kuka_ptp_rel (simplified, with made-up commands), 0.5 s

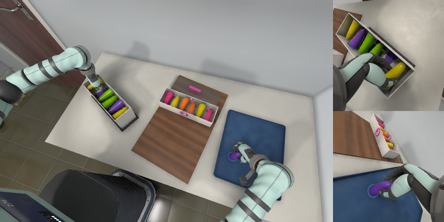R joints 30 48 13 67 97 -96 -23, 532 -492 73, 0 0 -100, 82 58 0, 24, tips 13 21 104, 17 58 105, 3 59 105. L joints 68 49 -53 76 113 -114 -40, 564 277 114, 22 54 -81, 33 74 59, 23, tips 12 -22 104, 18 -57 105, 4 -59 105. Torso joints 237. Base. Camera 317 -292 760, 36 22 -91, 43 -90 -5

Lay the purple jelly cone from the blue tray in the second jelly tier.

R: PTP_REL {A1 0.06, A2 -0.22, A3 -0.09, A4 -0.34, A5 -0.29, A6 0.33, A7 -0.40}
R: GRIP(24.9)
R: SET_thumb({thumb_x 0.1, thumb_y -2.9, thumb_z 0.8})
R: SET_index({index_x 0.0, index_y 1.9, index_z 1.3})
R: SET_middle({middle_x 0.0, middle_y -0.4, middle_z 0.8})
L: PTP_REL {A1 -1.02, A2 -0.69, A3 0.07, A4 -0.82, A5 -1.64, A6 1.31, A7 -1.27}
L: GRIP(8.4)
